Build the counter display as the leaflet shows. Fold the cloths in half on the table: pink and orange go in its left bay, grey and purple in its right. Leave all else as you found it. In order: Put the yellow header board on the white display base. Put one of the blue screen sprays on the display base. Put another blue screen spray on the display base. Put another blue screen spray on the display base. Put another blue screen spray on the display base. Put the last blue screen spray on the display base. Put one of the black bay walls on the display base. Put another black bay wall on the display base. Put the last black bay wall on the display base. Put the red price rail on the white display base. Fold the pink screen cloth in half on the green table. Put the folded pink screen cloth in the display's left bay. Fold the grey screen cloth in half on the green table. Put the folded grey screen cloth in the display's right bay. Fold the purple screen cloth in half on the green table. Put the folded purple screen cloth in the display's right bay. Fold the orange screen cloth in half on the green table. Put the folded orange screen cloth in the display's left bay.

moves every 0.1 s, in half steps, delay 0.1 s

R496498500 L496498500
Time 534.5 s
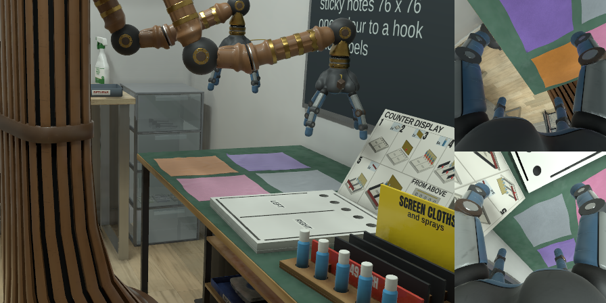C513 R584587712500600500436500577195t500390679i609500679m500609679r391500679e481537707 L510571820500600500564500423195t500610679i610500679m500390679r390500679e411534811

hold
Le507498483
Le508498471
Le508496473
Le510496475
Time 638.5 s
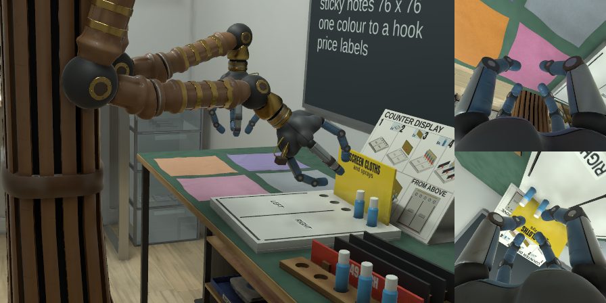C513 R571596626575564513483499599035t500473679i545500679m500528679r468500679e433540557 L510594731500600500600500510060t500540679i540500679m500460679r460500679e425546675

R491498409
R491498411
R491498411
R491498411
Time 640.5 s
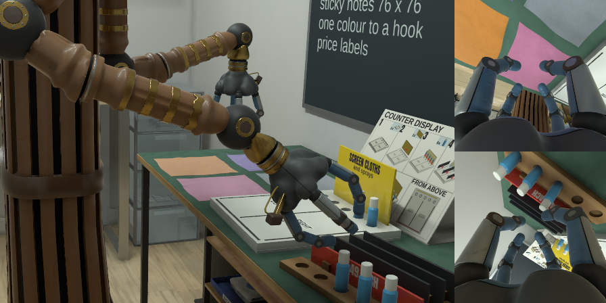C513 R561600534576564513484499599035t500473679i545500679m500528679r468500679e415513504 L510594730500600500600500510060t500540679i540500679m500460679r460500679e425546675

R498532502
R496522500
R496512500
R498502502
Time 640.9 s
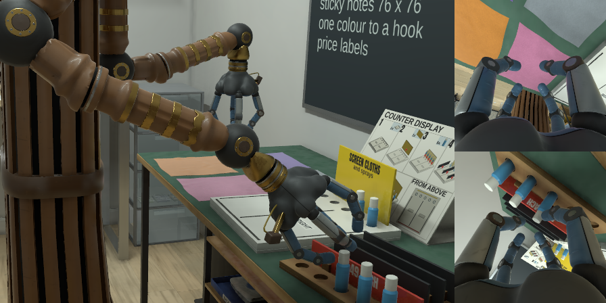C513 R561608534576564513484500599035t500473679i545500679m500528679r468500679e417515506 L510594731500600500600500510060t500540679i540500679m500460679r460500679e425546675

hold
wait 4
R498498502
hold
hold
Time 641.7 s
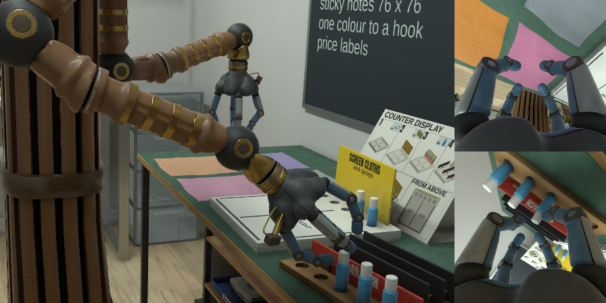C513 R561608534576564513484500599035t500473679i545500679m500528679r468500679e417516507 L510594731500600500600500510060t500540679i540500679m500460679r460500679e425546675

R498500502
hold
hold
R498502500
R498508500
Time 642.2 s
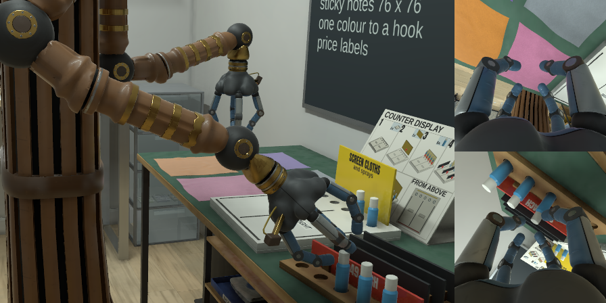C513 R561609534576564513484500599035t500473679i545500679m500528679r468500679e417516507 L510594731500600500600500510060t500540679i540500679m500460679r460500679e425546675

R498514500
R498520502
R498522500
R498520500
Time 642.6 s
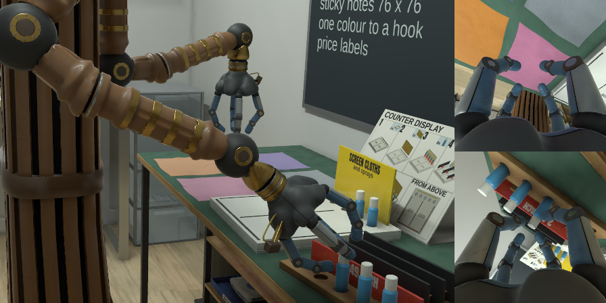C513 R561613534576564513484500599035t500473679i545500679m500528679r468500679e418517507 L510594731500600500600500510060t500540679i540500679m500460679r460500679e425546675

R498516500
R498510502
R498506502
hold
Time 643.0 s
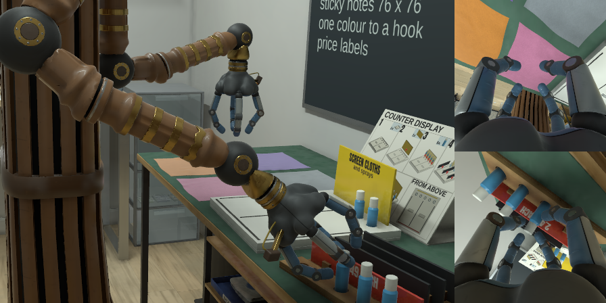C513 R561616534576564513484500599035t500473679i545500679m500528679r468500679e419518508 L510594731500600500600500510060t500540679i540500679m500460679r460500679e425546675

R498498500
hold
Rt500507500m500495500
hold
Rt500506500m500495500
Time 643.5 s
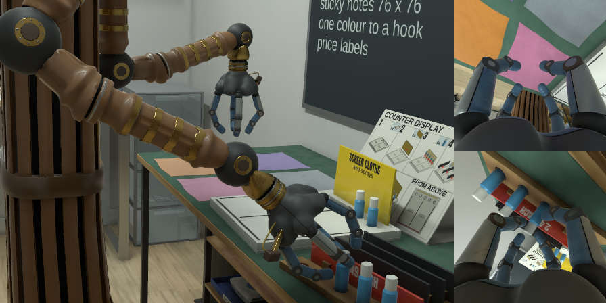C513 R561616534576564513484500599029t500476679i545500679m500526679r468500679e420518508 L510594731500600500600500510060t500540679i540500679m500460679r460500679e425546675

Rm500495500
Rm500495500
Rm500495500
Rm500495499
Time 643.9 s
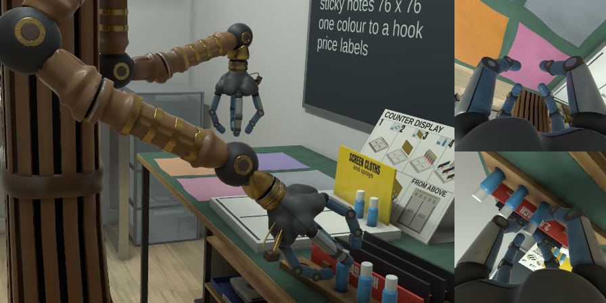C513 R561616534576564513484500599020t500480679i545500679m500520680r468500679e420518508 L510594731500600500600500510060t500540679i540500679m500460679r460500679e425546675

Rm500495499
Rt500501499m500495499
Rm500495499
Rt500503498m500495499
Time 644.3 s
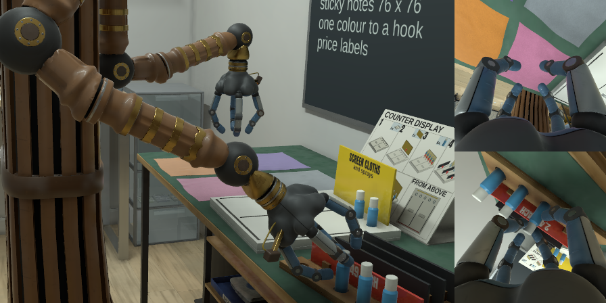C513 R561616534576564513484500599018t500479679i545500679m500517680r468500679e420518508 L510594731500600500600500510060t500540679i540500679m500460679r460500679e425546675

Rt500504498m500495499
Rt500505497
Rm501495499
hold
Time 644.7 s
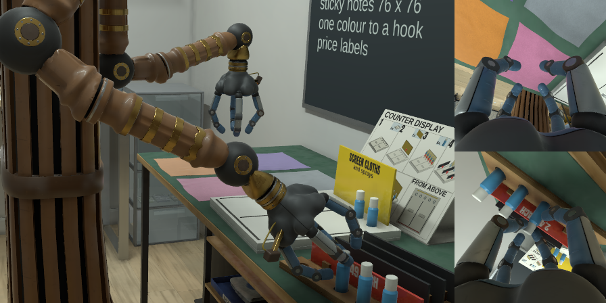C513 R561616534576564513484500599016t500480678i545500679m499517681r468500679e420518508 L510594731500600500600500510060t500540679i540500679m500460679r460500679e425546675

R498496500
R498494500
R498490500
R498484500
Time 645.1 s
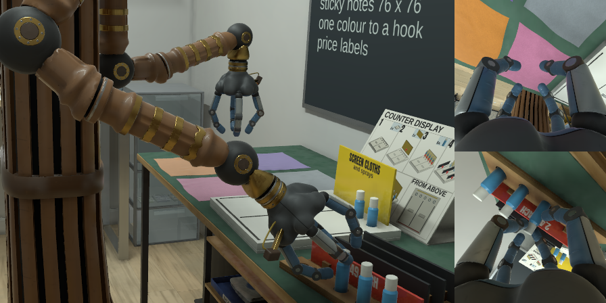C513 R561615534576564513484500599016t500481678i545500679m499517682r468500679e419518508 L510594731500600500600500510060t500540679i540500679m500460679r460500679e425546675

R498480500
R498470502
R498462502e486490497
R498452500e484486495
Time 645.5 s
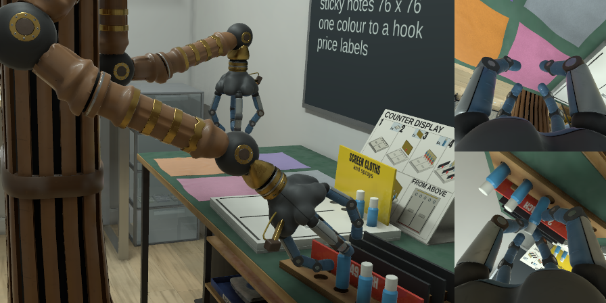C513 R561610534576564513484500599016t500481678i545500679m500517682r468500679e418517507 L510594731500600500600500510060t500540679i540500679m500460679r460500679e425546675

R498446502
R499444510
R500448520
R503464540
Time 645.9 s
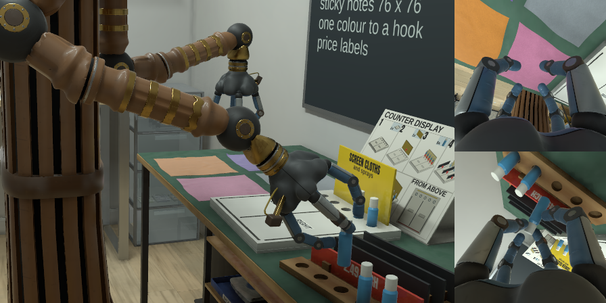C513 R561599536576564512484500599016t500481678i545500679m500517682r468500679e415513506 L510594731500600500600500510060t500540679i540500679m500460679r460500679e425546675

R504482558
R505494571
R506500577
R506502577
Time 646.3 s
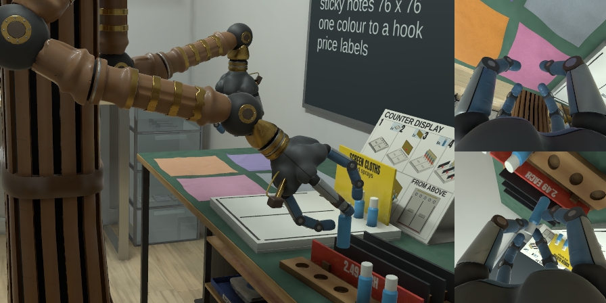C513 R563595549576564512484500599016t500481678i545500679m500517682r468500679e413517514 L510594731500600500600500510060t500540679i540500679m500460679r460500679e425546675

R504502575
R504502575e504530558
R504500577e506528559
R504500577e510524553
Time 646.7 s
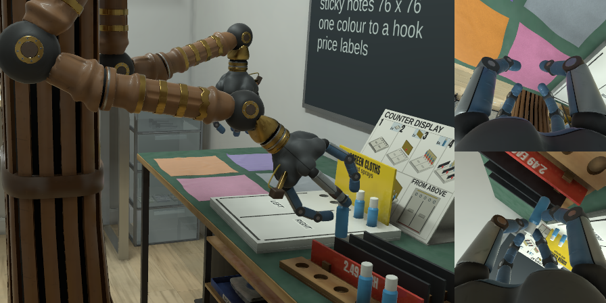C513 R564596566576564512484500599016t500481678i545500679m500517682r468500679e414525527 L510594731500600500600500510060t500540679i540500679m500460679r460500679e425546675

R506502577
R506502575
R504502575
R504502575
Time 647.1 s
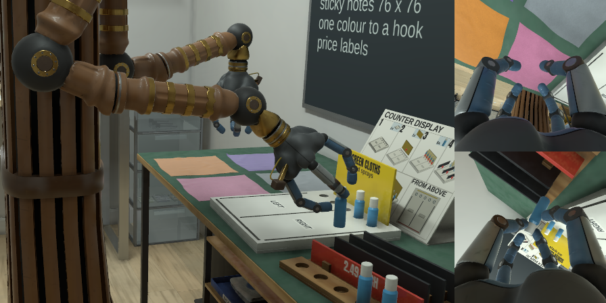C513 R567597583576564512484500599016t500481678i545500679m500517682r468500679e417530538 L510594731500600500600500510060t500540679i540500679m500460679r460500679e425546675

R505502573
R504500575
R504502575
R504502575
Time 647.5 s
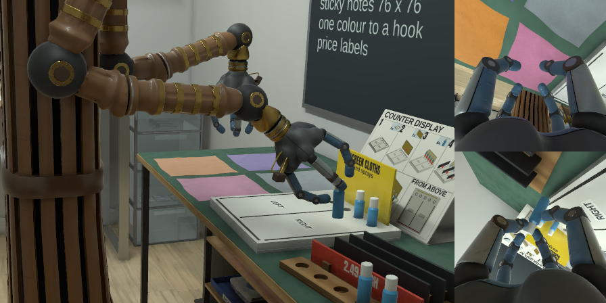C513 R568598602576564512484500599016t500481678i545500679m500517682r468500679e422535549 L510594731500600500600500510060t500540679i540500679m500460679r460500679e425546675

R504500575
R505502573e527514536
R504502575
R504502575
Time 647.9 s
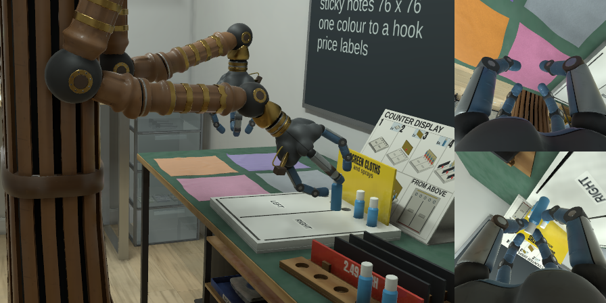C513 R570598616576564512484500599016t500481678i545500679m500517682r468500679e427537555 L510594731500600500600500510060t500540679i540500679m500460679r460500679e425546675

R504502575e554520504
R507502573e560520503
R506502575
R511504569
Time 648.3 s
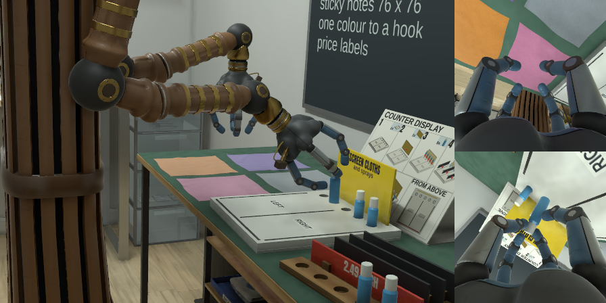C513 R572599633576564512484500599016t500481678i545500679m500517682r468500679e438541558 L510594731500600500600500510060t500540679i540500679m500460679r460500679e425546675

R517506565
R528510560
R538514553
R541516541
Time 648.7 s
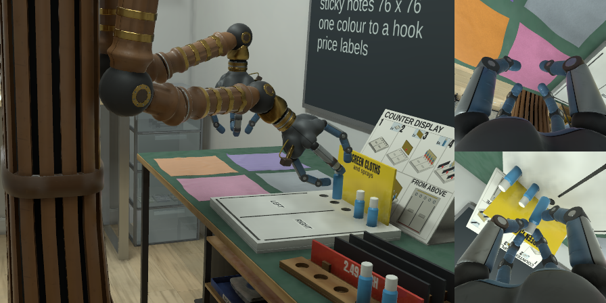C513 R578601648576564512484500599016t500481678i545500679m500517682r468500679e451544563 L510594731500600500600500510060t500540679i540500679m500460679r460500679e425546675

R538516533
R527520520
R513524509
R502522502
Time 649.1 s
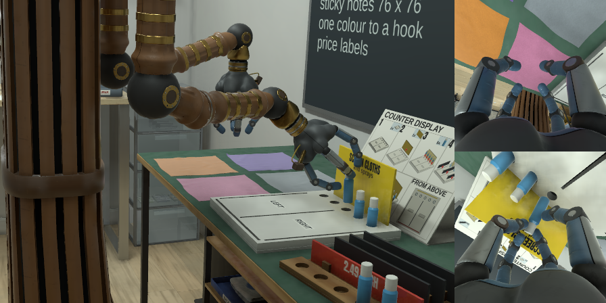C513 R585606655576564512484500599016t500481678i545500679m500517682r468500679e464546567 L510594731500600500600500510060t500540679i540500679m500460679r460500679e425546675

R498516500
R496510498
R498502498
hold
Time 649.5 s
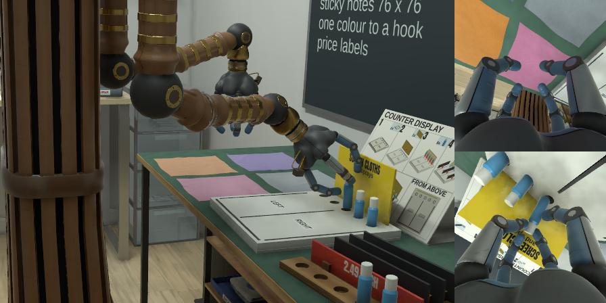C513 R585609655576564512484500599016t500481678i545500679m500517682r468500679e466546568 L510594731500600500600500510060t500540679i540500679m500460679r460500679e425546675

hold
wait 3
R498498496
hold
hold
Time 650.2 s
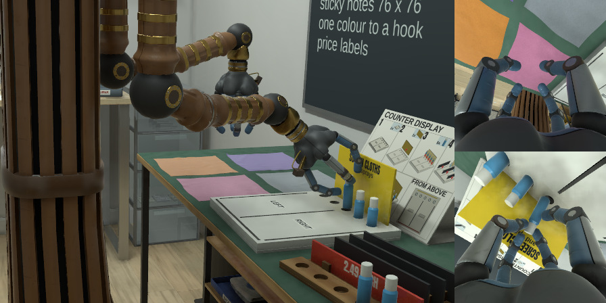C513 R585609655576564512484500599016t500481678i545500679m500517682r468500679e466546568 L510594731500600500600500510060t500540679i540500679m500460679r460500679e425546675

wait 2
R498500496502500500500
R498500496504500500500
R498500496506500498500
R498500496508500499500
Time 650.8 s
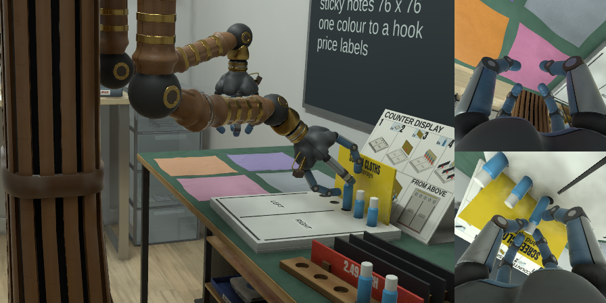C513 R585610654576564514484498599016t500481678i545500679m500517682r468500679e465546567 L510594731500600500600500510060t500540679i540500679m500460679r460500679e425546675

R498500496508500499500
R498498496508500499500
R498500496508500501500
R498502494506500500500
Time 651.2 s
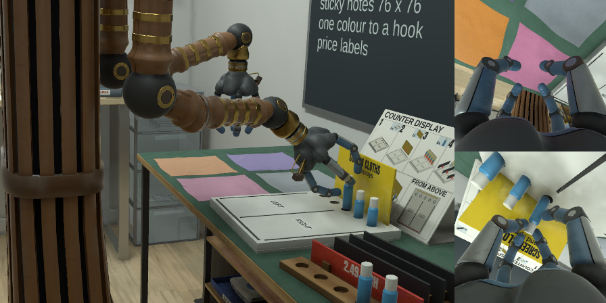C513 R585610654576562518484492598016t500481678i545500679m500517682r468500679e462545566 L510594731500600500600500510060t500540679i540500679m500460679r460500679e425546675

R498500496506500498500
R498500498
R498500498504500500500
hold
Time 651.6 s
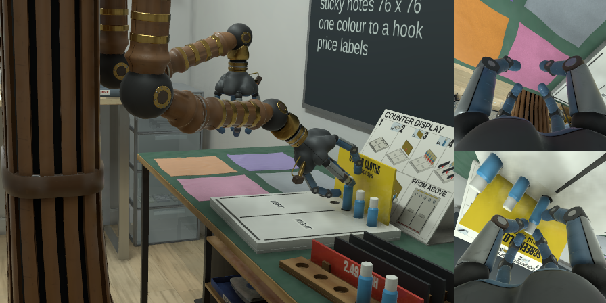C513 R585610654576562520484488598016t500481678i545500679m500517682r468500679e461545566 L510594731500600500600500510060t500540679i540500679m500460679r460500679e425546675

R498502498
R498504498
R498506498
R500506500
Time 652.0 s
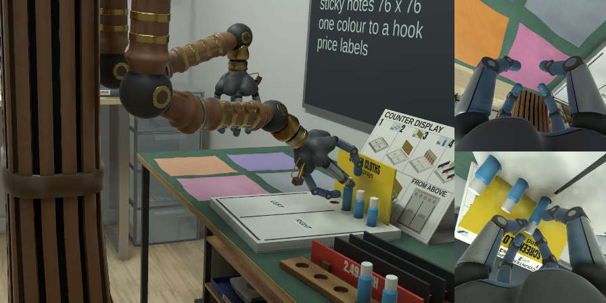C513 R585611654576562520484488598016t500481678i545500679m500517682r468500679e461545566 L510594731500600500600500510060t500540679i540500679m500460679r460500679e425546675

R498508498
R498506498
hold
hold
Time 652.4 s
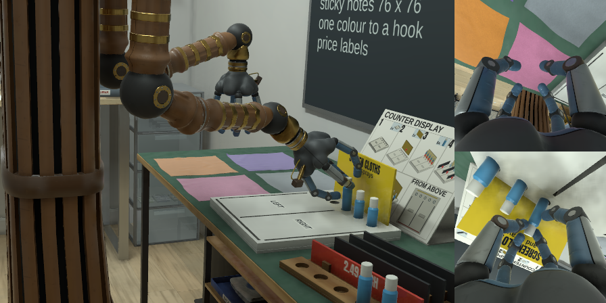C513 R585612654576561520484487598016t500482677i545500679m500517682r468500679e461545566 L510594731500600500600500510060t500540679i540500679m500460679r460500679e425546675

hold
R498496498
R498494498
R500492500
R500494502
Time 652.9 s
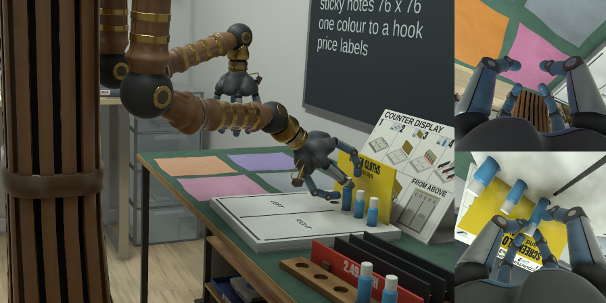C513 R585612654576562520484488598016t500481677i545500679m500517682r468500679e461545566 L510594731500600500600500510060t500540679i540500679m500460679r460500679e425546675

R498496502
hold
hold
hold
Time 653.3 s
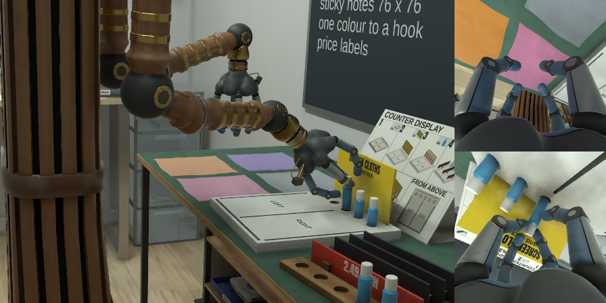C513 R585611654576562520484488598016t500481677i545500679m500517682r468500679e461545566 L510594731500600500600500510060t500540679i540500679m500460679r460500679e425546675

R500498500
hold
R500500500
R498502500
R498504498
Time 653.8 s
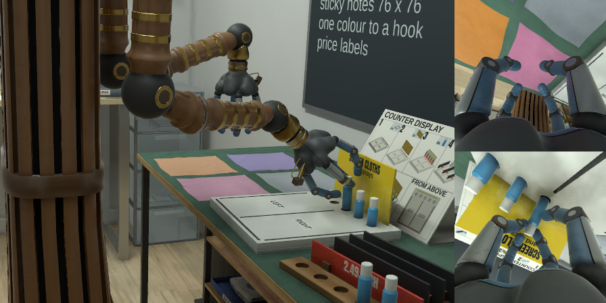C513 R585611655576562520484487598016t500481677i545500679m500517682r468500679e462545566 L510594731500600500600500510060t500540679i540500679m500460679r460500679e425546675

R498504498
R498504498
R498506498
hold
